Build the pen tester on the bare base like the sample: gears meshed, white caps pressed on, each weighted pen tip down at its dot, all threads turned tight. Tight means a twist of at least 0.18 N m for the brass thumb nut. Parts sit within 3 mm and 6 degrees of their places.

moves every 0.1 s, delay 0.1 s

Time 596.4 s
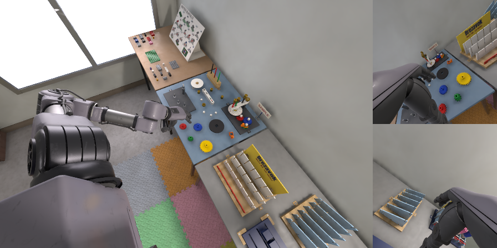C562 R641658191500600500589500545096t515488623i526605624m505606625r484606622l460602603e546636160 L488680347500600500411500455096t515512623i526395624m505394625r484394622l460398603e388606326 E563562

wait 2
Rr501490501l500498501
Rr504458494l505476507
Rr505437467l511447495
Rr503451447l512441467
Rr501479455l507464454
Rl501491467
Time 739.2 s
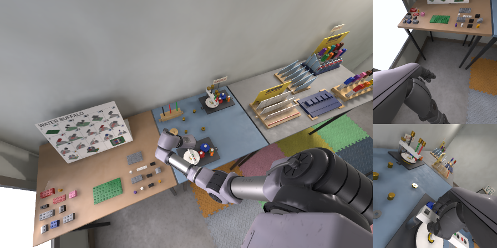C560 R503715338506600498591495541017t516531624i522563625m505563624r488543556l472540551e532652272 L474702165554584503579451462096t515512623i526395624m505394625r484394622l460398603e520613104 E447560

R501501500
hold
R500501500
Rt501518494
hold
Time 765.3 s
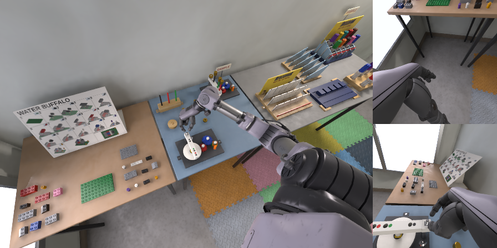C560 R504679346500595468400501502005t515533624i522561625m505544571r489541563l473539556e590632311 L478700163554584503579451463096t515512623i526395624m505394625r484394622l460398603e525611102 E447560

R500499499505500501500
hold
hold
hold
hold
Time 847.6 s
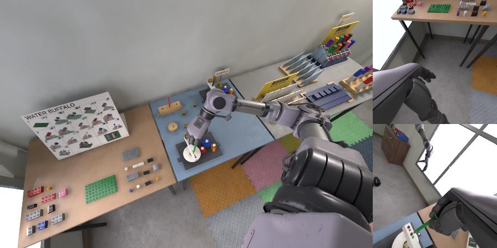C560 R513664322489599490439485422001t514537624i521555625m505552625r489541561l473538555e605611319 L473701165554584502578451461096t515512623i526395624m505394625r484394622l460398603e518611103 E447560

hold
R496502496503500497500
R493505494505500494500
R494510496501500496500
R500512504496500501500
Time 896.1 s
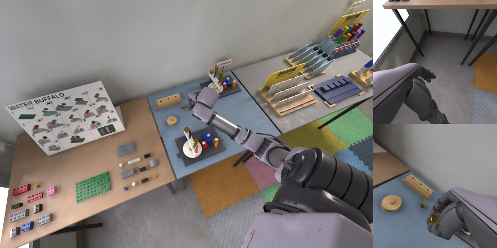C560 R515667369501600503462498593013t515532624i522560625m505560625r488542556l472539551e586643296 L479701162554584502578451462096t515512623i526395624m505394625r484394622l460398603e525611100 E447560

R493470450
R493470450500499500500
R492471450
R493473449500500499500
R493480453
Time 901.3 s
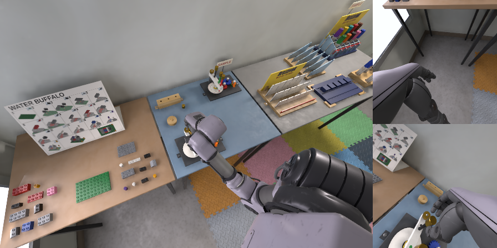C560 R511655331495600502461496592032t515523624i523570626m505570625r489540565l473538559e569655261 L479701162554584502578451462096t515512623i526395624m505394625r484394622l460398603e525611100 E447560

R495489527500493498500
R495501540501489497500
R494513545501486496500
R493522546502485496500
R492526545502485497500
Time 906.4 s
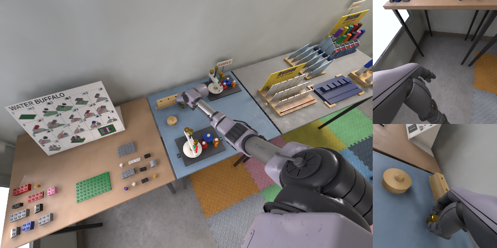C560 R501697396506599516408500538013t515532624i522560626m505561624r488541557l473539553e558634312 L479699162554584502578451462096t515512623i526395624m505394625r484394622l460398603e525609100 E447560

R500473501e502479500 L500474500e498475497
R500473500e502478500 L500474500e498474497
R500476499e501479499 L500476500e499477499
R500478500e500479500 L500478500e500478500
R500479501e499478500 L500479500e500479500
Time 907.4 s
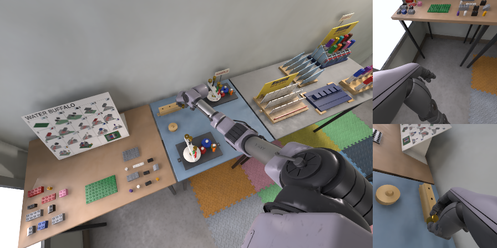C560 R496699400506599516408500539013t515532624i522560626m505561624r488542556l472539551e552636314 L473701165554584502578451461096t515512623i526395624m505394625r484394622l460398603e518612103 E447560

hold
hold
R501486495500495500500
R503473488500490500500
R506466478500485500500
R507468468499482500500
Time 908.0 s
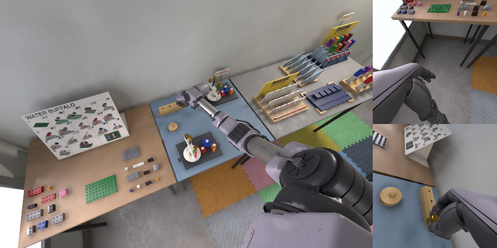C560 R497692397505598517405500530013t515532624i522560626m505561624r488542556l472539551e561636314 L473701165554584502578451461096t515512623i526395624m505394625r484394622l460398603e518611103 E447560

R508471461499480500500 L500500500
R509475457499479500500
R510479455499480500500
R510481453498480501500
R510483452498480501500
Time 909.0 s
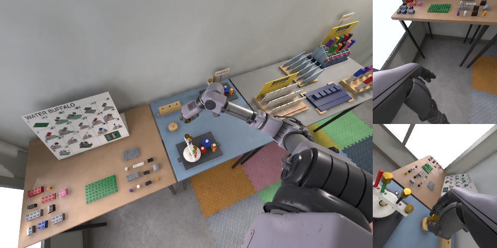C560 R505672352494599516407500462013t515532624i522560626m505561624r488543556l472540551e600623313 L473701165554584502578451461096t515512623i526395624m505394625r484394622l460398603e518611103 E447560

R510492451498480500500
R511493450498479500500
R510494451499480500500
R510495452499480500500
R509497456498482500500
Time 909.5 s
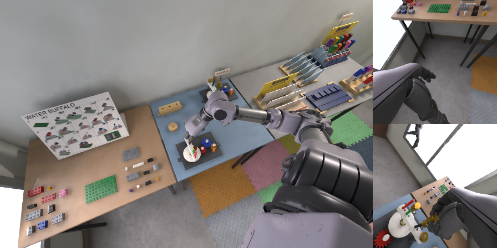C560 R510668328489599512426500433013t515532624i522560625m505561624r488543556l472540550e608614314 L473701165554584502578451461096t515512623i526395624m505394625r484394622l460398603e518611103 E447560

R508500463498485500500
R504501479499492500500
R501500492
hold
hold
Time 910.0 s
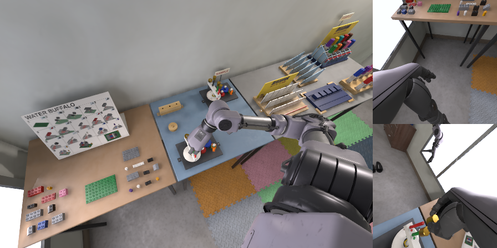C560 R512668315487599509438499421013t515532624i522560625m505561624r488543556l472540550e609616311 L472701165554584502578451461096t515512623i526395624m505394625r484394622l460398603e518611103 E447560

R501508501497499501500
R502516501494499502500
R502517500
R501514500
R501512500
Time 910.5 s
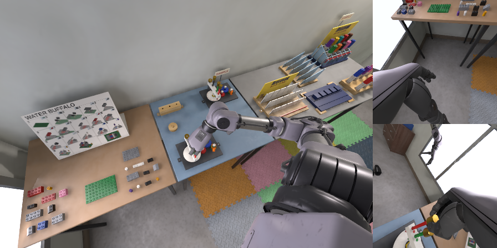C560 R513673315486599503439493421013t515532624i522560625m505561624r488543556l472540550e608620307 L473701165554584502578451461096t515512623i526395624m505394625r484394622l460398603e518611103 E447560

R502511499
R503509499
R502508498
R501504499
hold
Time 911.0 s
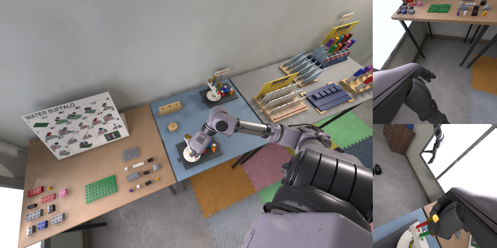C560 R514678314486599503439493421013t515532624i522560625m505561624r488543556l472540550e608624303 L473701165554584502578451461096t515512623i526395624m505394625r484394622l460398603e518611103 E447560

hold
hold
hold
Rt501509497i499493498m500496499
Rt500503499i500498499m500499499
Rt500499500i500501500m500501500
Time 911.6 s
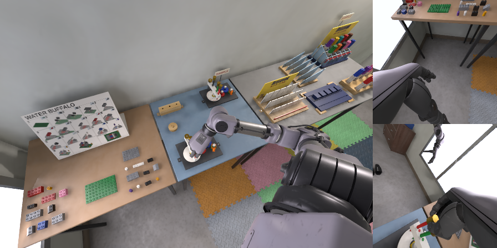C560 R514678314486599503439494421014t515532624i522560626m505561625r488543556l472540550e608624304 L473701165554584502578451461096t515512623i526395624m505394625r484394622l460398603e518611103 E447560

hold
Ri500501500m500501500
Rt500499500i500501500m500501500
Rt500497500i500503500m500503500
Rt500493500i501508500m500507500r500499503l500499503
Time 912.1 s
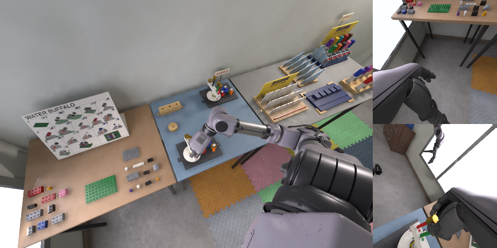C560 R514678314486599503439494421018t515530624i522562626m505563625r488543556l472540550e608624304 L473701165554584502578451461096t515512623i526395624m505394625r484394622l460398603e518611103 E447560

Rr500499505l501498505
Rt500497500r500499505l501498506
R500498500r500499505l500499505
R500490500r500499505l500499504
R500481501t500498501i500501500m500502501r500499504
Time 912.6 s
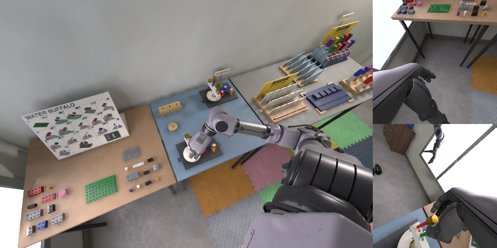C560 R514678314486599503439494421031t515524624i523570626m505569625r489541563l473538557e608622305 L472701165554584502578451461096t515512623i526395624m505394625r484394622l460398603e518611103 E447560

R497478504500500498500t500495501i500505500m500505501
R492480506499500497500t500492500i501508500m500508500r500499501
R486483508499500496500t500490500i501510500m500510500
R484487511499500495500t500490500i501509500m500510500
R483490512499500495500
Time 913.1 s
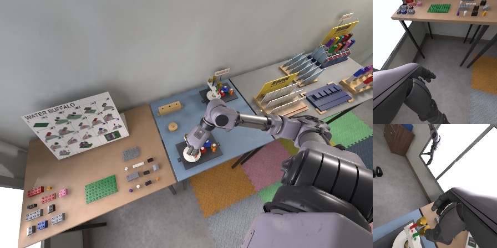C560 R511668317490599502439496421050t515514625i523580626m505580625r489540566l473537559e602623310 L473701165554584502578451461096t515512623i526395624m505394625r484394622l460398603e518611103 E447560

R482492513498500494500
R483497513499499494500
R484500512499499495500
R489501507
R496501503500500498500
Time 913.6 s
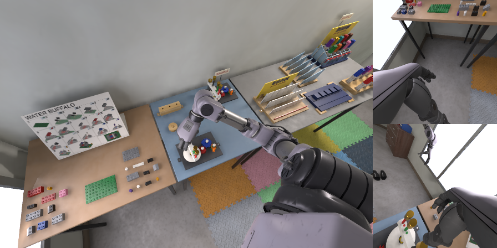C560 R502666323499600500439499421060t515510625i524584626m505584625r489540566l473537559e583636307 L472701165554584502578451461096t515512623i526395624m505394625r484394622l460398603e518611103 E447560

hold
hold
R504497498500505500500t500501500i500499500m500498500
R507495497500510500500t500504500i500496500m500495500
R511499496500515500500t500508500i499492500m500491500
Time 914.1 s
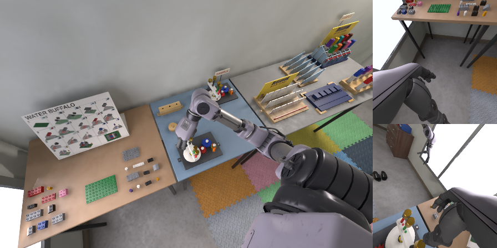C560 R503665323500600500436500423058t515510625i524583626m505583626r489540566l473537559e587634308 L472701165554584502578451461096t515512623i526395624m505394625r484394622l460398603e518611103 E447560

R510504496500518501500t500510500i499490500m500490500
R510507495500520501500t500510500i500495500m500495500
R509508496500519500500t500504500i500495500m500495500 L500500500
R508509496500520500500t500504500i500496500m500496500
R507510497500519500500t500503499i500496499m500497499
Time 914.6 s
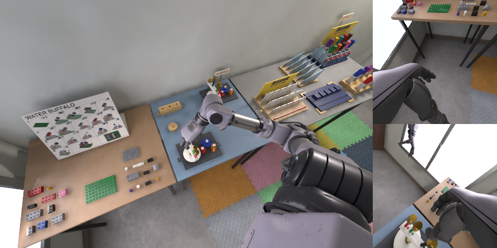C560 R508668321501600500415500448036t515521625i523573626m505572626r489540566l473537559e603625307 L473701165554584502578451461096t515512623i526395624m505394625r484394622l460398603e518611103 E447560

R507510497501519501500t500502500i500498500m500499500
R507510497501519501500
R506509497500517500500
R505508498500514500500
R502509499500508500500
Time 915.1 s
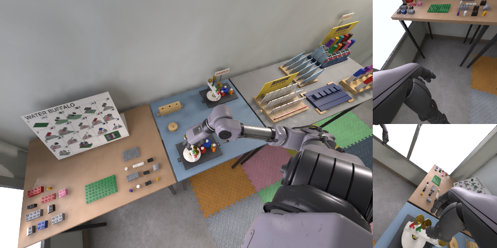C560 R511672320500600500402500478032t515524625i523570626m505570626r489540566l473537559e611623300 L473701165554584502578451461096t515512623i526395624m505394625r484394622l460398603e518611103 E447560

R501511499
R500513500
R500511500
R500507500
hold
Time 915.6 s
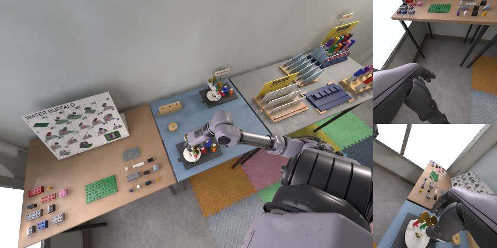C560 R512678319500600500402500483031t515524625i523570626m505570626r489540566l473537559e609629294 L472701165554584502578451461096t515512623i526395624m505394625r484394622l460398603e518611103 E447560

hold
Rt500503500i500497500m500498500
Rt500506500i499493500m500494500
Rt500506500
Rt500506500i499493500m500494500
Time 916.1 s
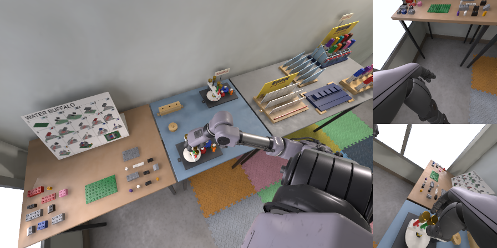C560 R512678319500600500402500482023t515528625i522565626m505566626r489540566l473537559e609629294 L472701165554584502578451461096t515512623i526395624m505394625r484394622l460398603e518611103 E447560

Rt500503500i500498500m500497500
Rt501505499i500496499m500497499
Rt501511497i500494498m500495498r500500497l500501498
Rt501513495i499492497m500494497l500500497
Rt501512496r500500497
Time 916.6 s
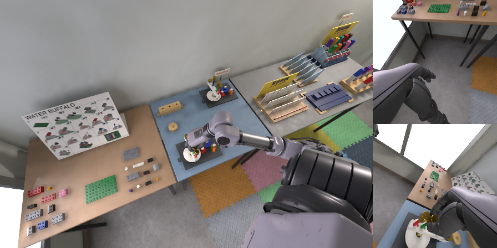C560 R512678319500600500402500482014t515532624i522561626m505562625r489540564l473538558e609629294 L472701165554584502578451461096t515512623i526395624m505394625r484394622l460398603e518611103 E447560

Rm500494498r500500497l500500498
Rt501514496i499492498m500494498l500500498
Rr500500497l500500498
Rm500493498r500501497l500501498
Rt502513496l500501498
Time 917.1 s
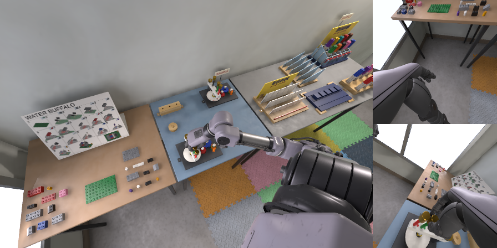C560 R512678319500600500402500482013t515533624i522560626m505562625r489540560l473538554e609629294 L472701165554584502578451461096t515512623i526395624m505394625r484394622l460398603e518611103 E447560

R498500501
R497500502t501511497i499494498m500495498r500501498l500501498
R499500501t501510497
R502500499t501509498i500495498m500496498
Rr500501499l500501499
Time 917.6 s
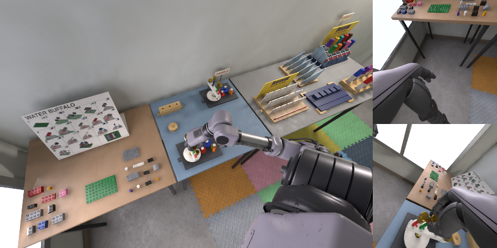C560 R511678320500600500402500482014t515532624i522560626m505561625r488542557l472539552e609630294 L472701165554584502578451461096t515512623i526395624m505394625r484394622l460398603e518611103 E447560

R501500499t501509498
hold
hold
R500500501
hold
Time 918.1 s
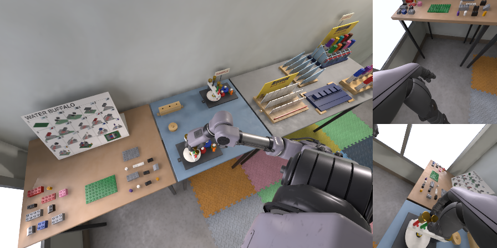C560 R512678320500600500402500482014t515532625i522560625m505561625r488543556l472540551e609629294 L472701165554584502578451461096t515512623i526395624m505394625r484394622l460398603e518611103 E447560

R500500501
hold
hold
Rt500505499i500498500m500498500
R500500500500501500500t500499500i500499500m500499500
Ri500501500m500501500
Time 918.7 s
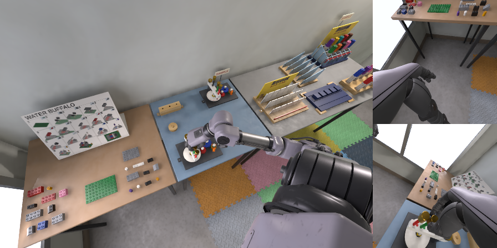C560 R512678320500600500401500483015t515531625i522560626m505562626r488543556l472540551e609629294 L472701165554584502578451461096t515512623i526395624m505394625r484394622l460398603e518611103 E447560

R500500500500500500500
Rt500500499i500501500m500501500
Rt500499500i500502500m500502500
Rt500495500i500505500m500505500
Rt500493500i501508500m500507500r500498505l500499504
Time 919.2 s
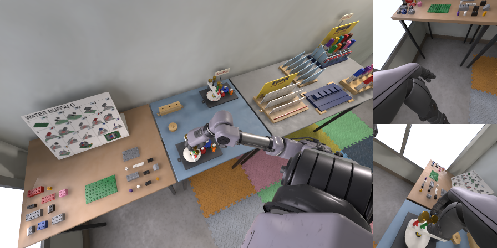C560 R512678320500600500401500483021t515528625i522563625m505565625r488543556l472540551e609629294 L472701165554584502578451461096t515512623i526395624m505394625r484394622l460398603e518611103 E447560

Rt500495500m500505500r500499505l501497505
Rr500499505l501498506
Rt500502500i500499500m500498500r500499505l500499505
R500499500500499500500r500499505
Rt500503500i500498500l500500502
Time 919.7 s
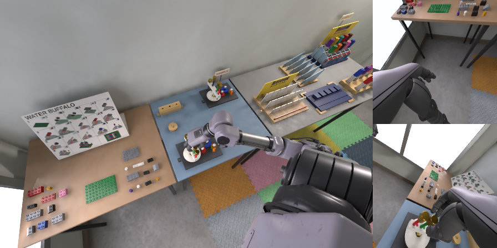C560 R512678320500600500402500482028t515525624i522568626m505568625r489540564l473538559e609629294 L472701165554584502578451461096t515512623i526395624m505394625r484394622l460398603e518611103 E447560

R500500500t500505500i500495500m500496500
Rt500505500i499494500m500495500
Rt500505500i499494500m500494500
Rt500504500m500495500
Rt501504499i500497499m500498499
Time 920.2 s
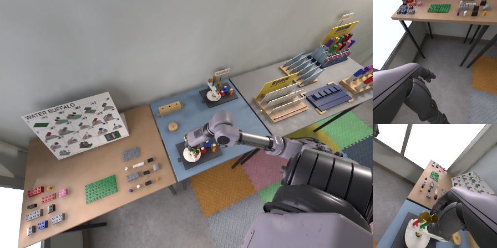C560 R512678320500600500402500482016t515530625i522562626m505562626r489540566l473538559e609629294 L472701165554584502578451461096t515512623i526395624m505394625r484394622l460398603e518611103 E447560

Rt501510497i500495498m500496498r500500498l500500498
Rt501513496i500494498m500495497r500500497
Rt501513496m500494497r500500497l500500497
Ri499494498r500500497
Rt501513496i499492498m500493498r500500497l500500498
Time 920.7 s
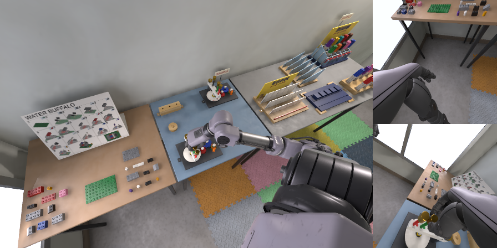C560 R512678320500600500402500482014t515533624i522561625m505561625r489540562l473538556e609629294 L472701165554584502578451461096t515512623i526395624m505394625r484394622l460398603e518611103 E447560

Rr500500497l500500498
hold
Ri499493498r500501497l500501498
R499499501t502512497m500494497l500501498
R498499501
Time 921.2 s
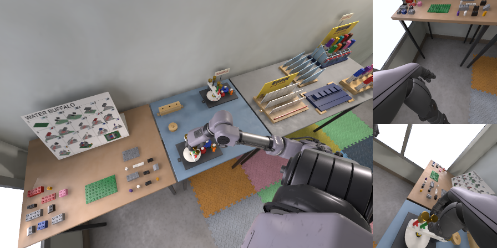C560 R511678320500600500402500482013t514532624i522560626m505561625r488541558l473538553e609629294 L472701165554584502578451461096t515512623i526395624m505394625r484394622l460398603e518611103 E447560

R497499501t502510497i500494498m500495498r500501498l500501498
R497499501i500495498
Rt501509497m500496498r500501499
Rr500501500l500501499
Rt501510497m500495498
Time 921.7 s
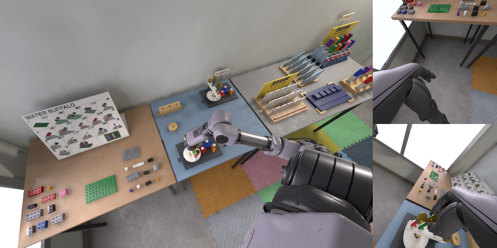C560 R511678320500600500402500482014t515532624i522560625m505561625r488543556l472540551e608630294 L472701165554584502578451461096t515512623i526395624m505394625r484394622l460398603e518611103 E447560

Rt501513496i500494498m500494498
Rt501514496i499493498
R499500500
hold
hold
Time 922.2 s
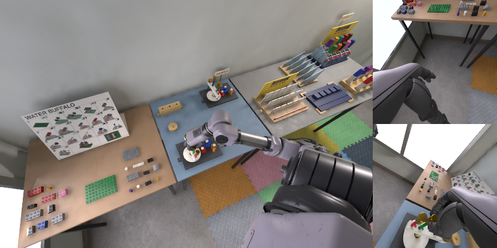C560 R510678320500600500402500482013t514533624i522561625m505561625r488543556l472540551e607631294 L472701165554584502578451461096t515512623i526395624m505394625r484394622l460398603e518611103 E447560

hold
R501500500t502512497
R502501499
R503501499
R503500499t501511497i500494498m500495498
Rt501510497i500495498
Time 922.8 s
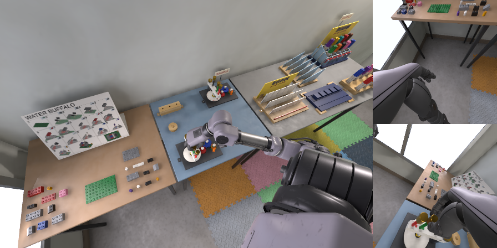C560 R511678320500600500402500482014t515532624i522560625m505561625r488543556l472540551e609629294 L472701165554584502578451461096t515512623i526395624m505394625r484394622l460398603e518611103 E447560

R501500500t501509497
hold
Rt501510497
Rt501508498i500496499m500496498
Rt500503500i500499500m500499500
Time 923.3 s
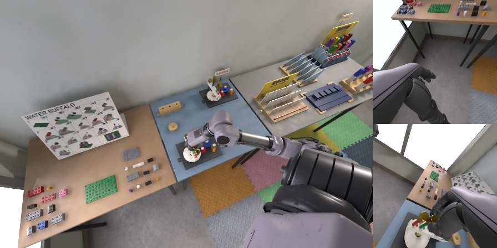C560 R511678320500600500402500482014t515532624i522561625m505561625r488543556l472540551e609629294 L472701165554584502578451461096t515512623i526395624m505394625r484394622l460398603e518611103 E447560

R500500500500501500500t500499500i500501500m500501500
hold
R500500499500500500500t500499500i500501500m500501500
R500499500500499500500t500499500i500501500m500501500
Rt500497500i500503500m500503500
